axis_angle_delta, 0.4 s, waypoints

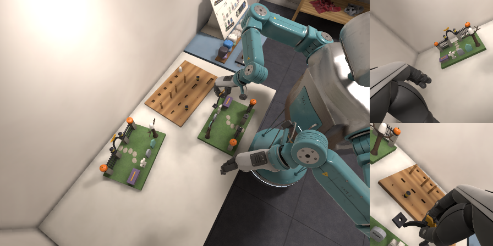R 529 -124 182, 0 0 -100, 81 -59 0, 0, tips 16 36 124, 21 53 125, 4 51 126. L 548 257 323, 0 0 -100, -100 0 0, 96, tips 15 12 123, 21 -106 124, 4 -106 125. Base. Camera 729 392 941, -2 -45 -89, -100 9 -2

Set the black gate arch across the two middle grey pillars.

right position: -6.5 7.5 0.6; rotation: 0.25 0.32 -0.91 1.0; gripper: 0.0; thumb: 0.0 0.8 -0.3; index: 0.0 -0.5 -0.2; middle: 0.0 -0.4 -0.2
left position: 0.0 0.0 0.0
base: 0.0 0.0 0.0
